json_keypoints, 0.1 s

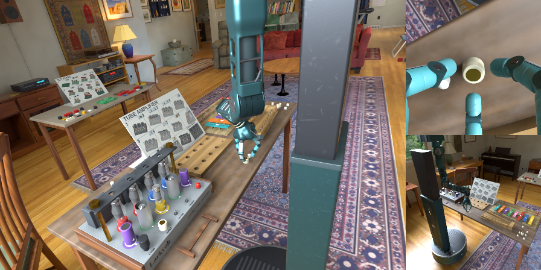R 193 -228 38, 0 0 -100, 83 55 0, 42, tips 0 -29 153, 25 15 152, -25 15 153. Base. Camera -170 627 627, 50 -74 -45, -86 -50 -12
{"arm": {"points": [193.9, -228.2, 157.6, 167.8, -245.3, 37.7, 219.2, -211.3, 37.5], "thumb": [0.0, -29.3, 152.5], "index": [25.2, 14.5, 152.4], "middle": [-25.2, 14.6, 152.6]}, "base": [0.0, 0.0, 0.000]}

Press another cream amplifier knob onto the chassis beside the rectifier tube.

{"arm": {"points": [194.7, -228.7, 145.5, 172.5, -243.2, 25.6, 216.2, -214.4, 25.4], "thumb": [0.0, -25.0, 152.5], "index": [21.6, 12.8, 152.3], "middle": [-20.2, 11.5, 152.6]}, "base": [-0.1, 0.0, 0.000]}
